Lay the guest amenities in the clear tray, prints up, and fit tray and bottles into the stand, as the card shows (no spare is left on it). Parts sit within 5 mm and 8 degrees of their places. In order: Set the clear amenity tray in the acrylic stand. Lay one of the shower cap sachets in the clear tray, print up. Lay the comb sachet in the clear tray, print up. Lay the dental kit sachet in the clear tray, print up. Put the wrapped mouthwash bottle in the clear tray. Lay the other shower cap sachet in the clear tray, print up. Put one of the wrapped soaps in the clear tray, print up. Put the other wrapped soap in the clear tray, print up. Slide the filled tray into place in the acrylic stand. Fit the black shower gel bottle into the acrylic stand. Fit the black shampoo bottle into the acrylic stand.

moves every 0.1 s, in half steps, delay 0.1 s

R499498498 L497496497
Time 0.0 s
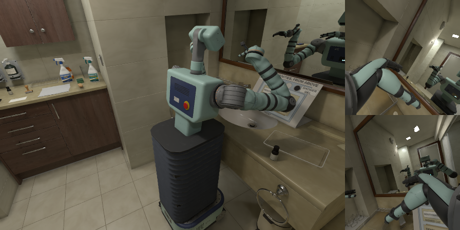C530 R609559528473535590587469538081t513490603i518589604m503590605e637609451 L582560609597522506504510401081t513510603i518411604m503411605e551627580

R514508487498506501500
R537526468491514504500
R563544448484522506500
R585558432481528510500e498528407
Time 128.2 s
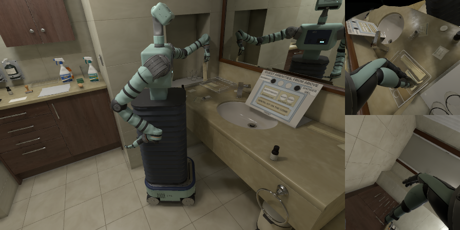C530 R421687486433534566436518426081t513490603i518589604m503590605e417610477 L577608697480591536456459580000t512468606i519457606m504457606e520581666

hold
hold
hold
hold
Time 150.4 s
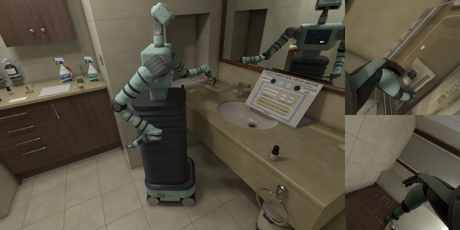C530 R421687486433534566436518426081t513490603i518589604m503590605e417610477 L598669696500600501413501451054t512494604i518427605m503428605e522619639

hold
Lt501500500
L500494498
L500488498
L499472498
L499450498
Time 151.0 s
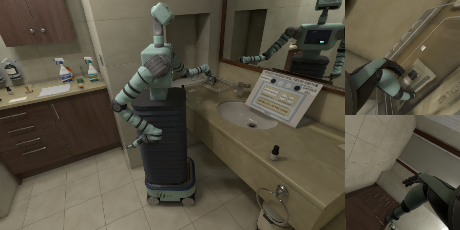C530 R421687486433534566436518426081t513490603i518589604m503590605e417610477 L598667696500600501413501451054t513494604i518427605m504428605e522619639

L500438498
L500442498
L500458498
L500478498
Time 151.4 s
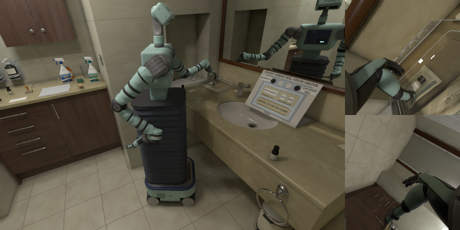C530 R421687486433534566436518426081t513490603i518589604m503590605e417610477 L598656696501600501413501451054t513494604i518427605m504428605e521619639

hold
hold
hold
B499497502
B496487510
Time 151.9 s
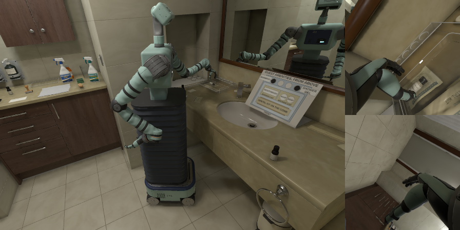C530 R421687486433534566436518426081t513490603i518589604m503590605e417610477 L598654696500600501413501451054t513494604i518427605m504428605e522618639

B491474522
B487462532
B485452538
B483446543
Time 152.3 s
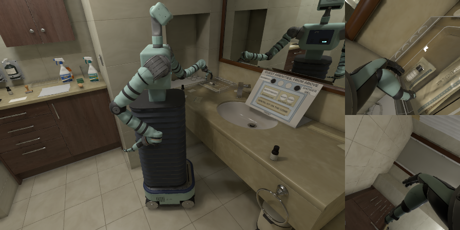C530 R421686474429534562440517422081t513490603i518589604m503590605e417610463 L584655694500600500416500446054t513494604i518427605m504428605e511619631

B482445545
B483448543
B485454538
B488463530
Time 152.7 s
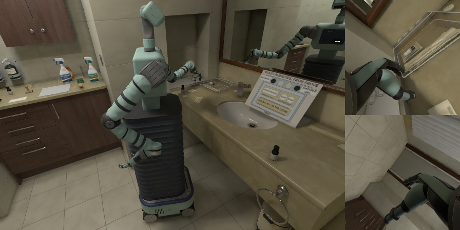C530 R421687441422534552451518415081t513490603i518589604m503590605e420610432 L554653681501600501424501435054t513494604i518427605m504428605e491619612

B492475520
hold
hold
hold
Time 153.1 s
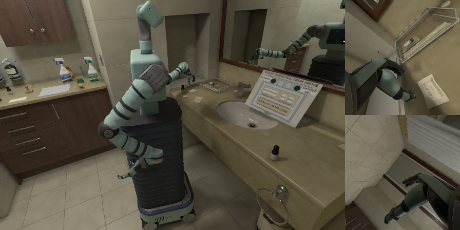C530 R424688426419534547457519412081t513490603i518589604m503590605e422610418 L540653674501600501428501430054t513494604i518427605m504428605e482618601

hold
hold
hold
hold
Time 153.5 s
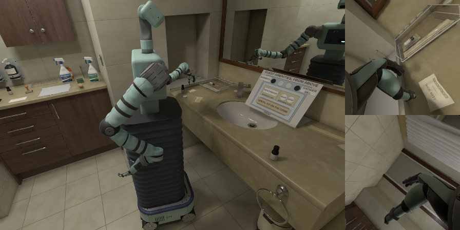C530 R424687429419534547457518412081t513490603i518589604m503590605e422610418 L541655677500600500428500430054t513494604i518427605m504428605e482618602

hold
hold
hold
Lt500497500i500502500m500502500
